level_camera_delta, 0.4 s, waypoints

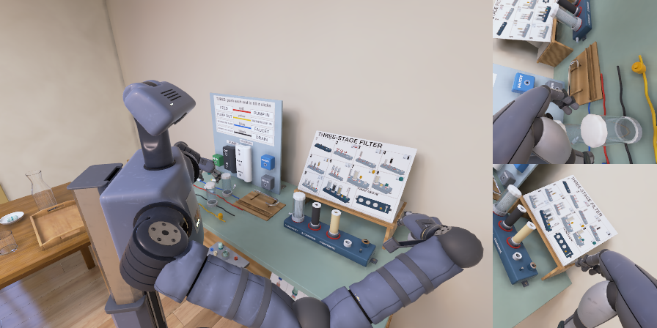R 426 482 516, 25 91 34, 12 -38 92, 96, tips 15 -12 123, 21 106 124, 4 106 125, -13 107 122, -28 104 102. L -209 585 1115, 8 93 37, -98 0 21, 68, tips 15 -5 125, 24 -88 126, 7 -88 126, -10 -40 66, -22 -39 59. Base. Camera 742, -1 41 91, 100 3 0

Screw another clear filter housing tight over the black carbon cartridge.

R500500500 L499533500500501500499t500500500i500500500m500500500r500500500l500500500 B500500500
